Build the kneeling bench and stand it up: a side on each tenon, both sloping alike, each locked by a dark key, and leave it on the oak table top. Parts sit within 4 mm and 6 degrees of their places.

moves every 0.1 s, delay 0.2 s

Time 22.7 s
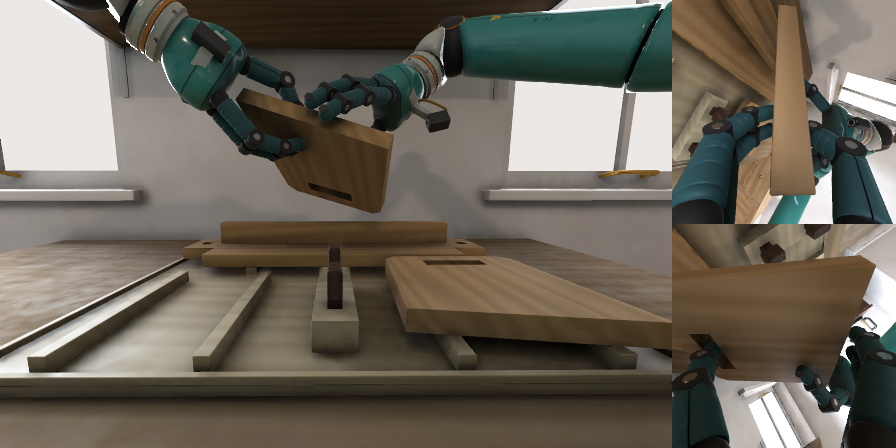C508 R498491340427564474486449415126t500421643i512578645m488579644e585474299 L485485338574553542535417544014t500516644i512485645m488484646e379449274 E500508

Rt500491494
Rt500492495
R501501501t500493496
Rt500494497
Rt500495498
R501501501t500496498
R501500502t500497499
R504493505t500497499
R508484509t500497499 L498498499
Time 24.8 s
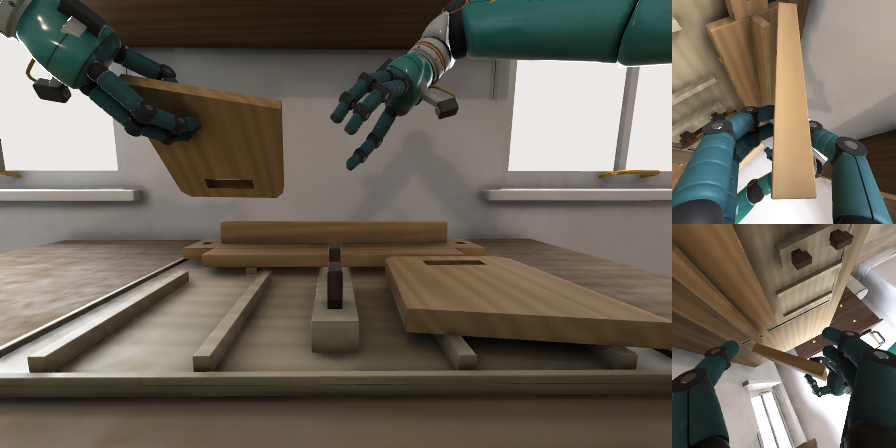C508 R505487349433571481487464408087t500443646i512546647m488548647e582468300 L447480342562549561487430570014t500516644i512485645m488485646e365450248 E500508

R502506506506498498500t500509500i500488500m500488500 L485500506492485492500
R501507506506499497500t500510500i500495500m500488500 L487500506492485492500
R500507506506499497500t500510500i500495500m500495500 L488501506492485493500
R500506506506498498500t500510500m500496500 L488500506492485493500
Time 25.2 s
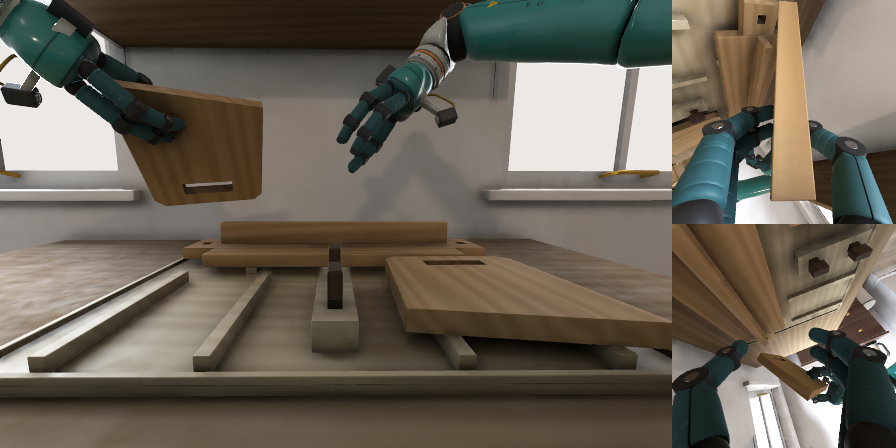C508 R506490352436575486488472405063t500453646i512533647m488534647e582468300 L441480345554550568463442572014t500516644i512485645m488485646e365450246 E500508

R499506506506498498500t500511500i500497500 L488500507493485492500
R499507506506498497500t500502499i500497499m500496499 L488500507493485492500
R498507506506498497500t500509498i500491498m500491498 L488500506492485492500
R497507506506499498500t500502500i500499500m500499500 L488500506492485492500
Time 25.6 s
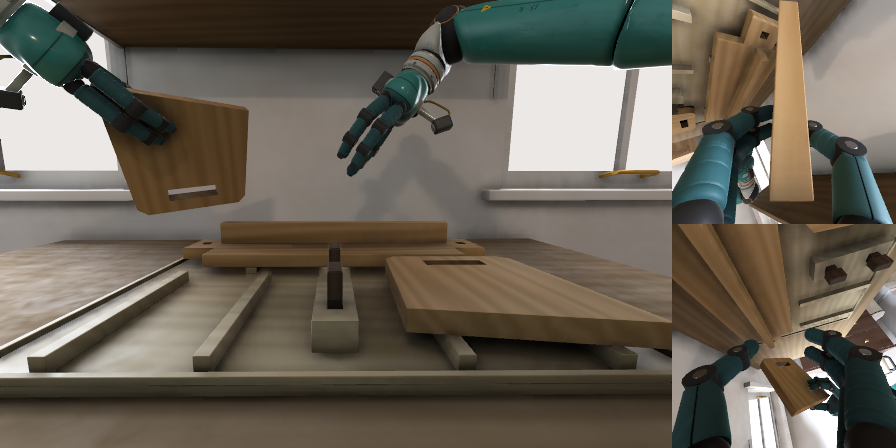C508 R505493355438578491490480402049t500464646i512530647m488530647e581468300 L436481348545553572444453569014t500516644i512485645m488485646e365450246 E500508

R495507506506499498500t500509499i500496500m500496500 L489500506493485492500
R495508506506498498500t500501501i500504501m500504501 L489500506493485492500
R494507506506498498500 L488500506492486492500e503497505
R494508506506498498500 L488500507492486492500e504495506
